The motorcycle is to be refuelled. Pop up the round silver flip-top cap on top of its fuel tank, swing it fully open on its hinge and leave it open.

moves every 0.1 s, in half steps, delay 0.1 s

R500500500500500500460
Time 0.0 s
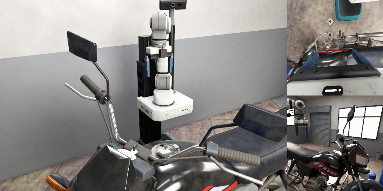C522 R517578504500600501590500544110e530528596

R502500492502492505460
R507502479504480514460
R513504459506470519460
R519506444507466522460
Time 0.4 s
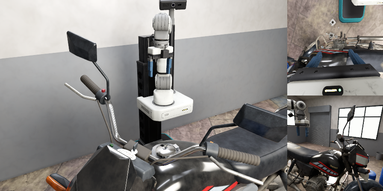C522 R519578500492600502583505555081e531530591

R521508436508466523460
R522508433507468522500
R522508433507468522500
R522510433507466522500
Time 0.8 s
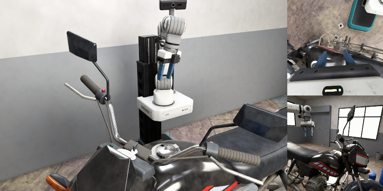C522 R523580487476597504566513574045e535536577

R522512430507466522500
R519512431505468521500
R519514431505468521500
R519516431507466522500
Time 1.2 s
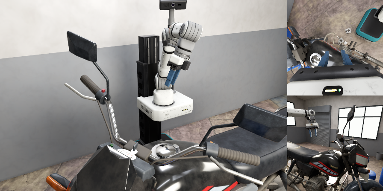C522 R527582472461592501545518588041e540545563

R517518430507466522500
R517520430506466523500
R514522431506468523500
R514524431507466522500
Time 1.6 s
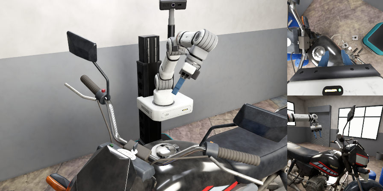C522 R531586458447585495519518596041e546556551

R510528430507466522500
R509530432505466521500
R507536436505468521500
R502540437505468521500
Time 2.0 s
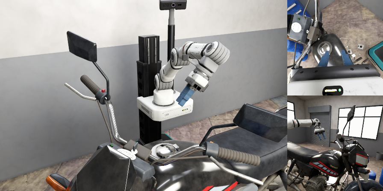C522 R533593444438577485494514599041e551567542

R500544441506466523500
R496548444506466523500
R491554452507466522500
R486558458507466522500
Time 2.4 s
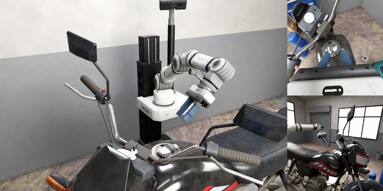C522 R532603432432568473469507595041e552572539

R483552468504472518500
R484542478502480513500
R488528489502488505500
R493516496501494503500
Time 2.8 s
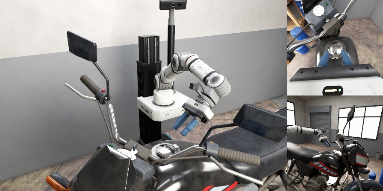C522 R529612427430562464454500589041e551571540

R496506498
hold
R500500500
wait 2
R496512498
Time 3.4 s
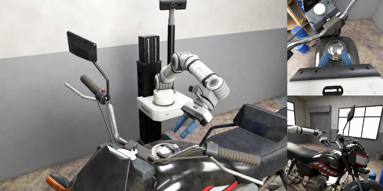C522 R528613427430561463453500588041e551571540

R493532496500502500500
R490546493500504500500
R492548494
R495540497500502500500
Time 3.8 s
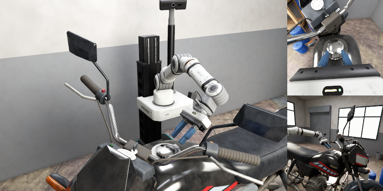C522 R527621426429561464455500589041e551574538

R496528498500502500494
R498518499
hold
R499504502
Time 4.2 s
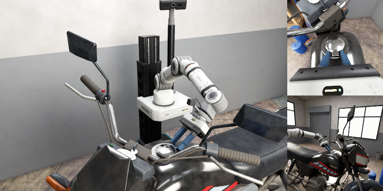C522 R526626426429561465456500590035e551576537

R500500500500500500466
hold
hold
hold
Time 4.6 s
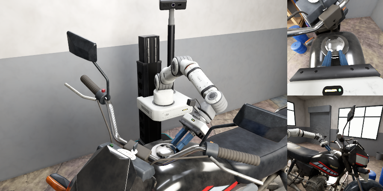C522 R526626426429561465456500590024e551576537

hold
R500496500
R500488500499498502500
R496474498498498504500
R495460497496500507500
R488448493495500509500
R481446490496500512500
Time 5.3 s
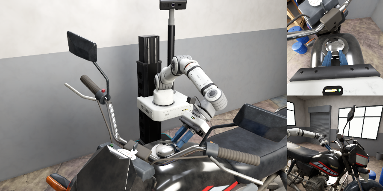C522 R526621425428560465456500590024e551575537

R468438483492500511500
R458444480492500514500
R450452475492500514500
R444462473492500514500
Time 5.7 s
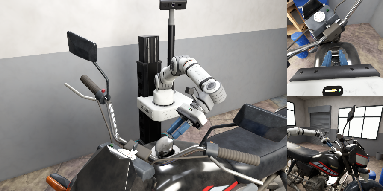C522 R521611423424554463456500590024e549575537

R443474472493500512500
R446484473493500512500
R453494477494500511500
R458500480495500509500
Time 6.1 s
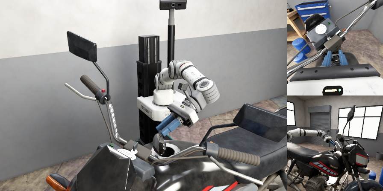C522 R509604417420545460456500590024e545582532

R469502486
R479504489498500504500
R488504493498500504500
hold
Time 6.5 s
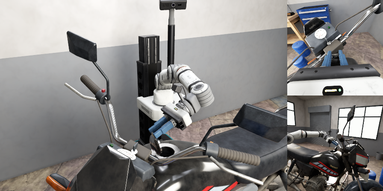C522 R505604415419542460456500590024e543585531

hold
R491502495499500502521
hold
hold
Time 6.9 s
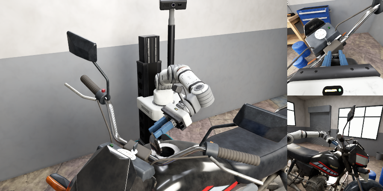C522 R504604414418541460456500590032e543586531

hold
R502500501
hold
R502496501
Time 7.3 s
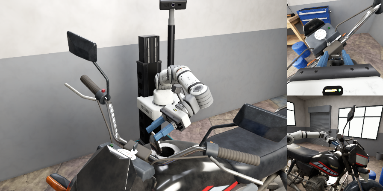C522 R503605414418541460456500590045e543586530

R507482504
R516468508
R535452519
R555446529
